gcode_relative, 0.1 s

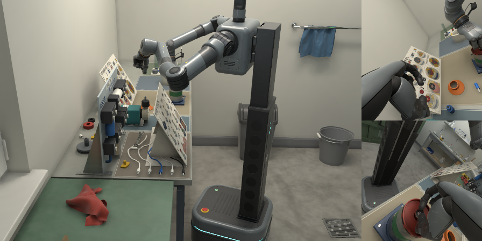R 465 -175 129, -2 2 -100, -61 79 3, 1, tips 17 33 107, 25 56 109, 6 44 65, -13 41 58. L 539 137 285, 12 -10 -99, -75 65 -15, 11, tips 17 -27 108, 26 -66 110, 6 -43 75, -13 -40 66. Base. Camera -446 2035 949, 34 -85 -41, -93 -37 1

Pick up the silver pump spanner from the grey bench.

T1 G91 G1 X0.7 Y-0.9 Z0.0 A0.3 B-0.2 C-12.8 S0.0
T1 M100 (middle) 0.0 1.0 -0.8
T2 G91 G1 X0.0 Y0.0 Z0.0 A0.0 B0.0 C0.0 S11.5
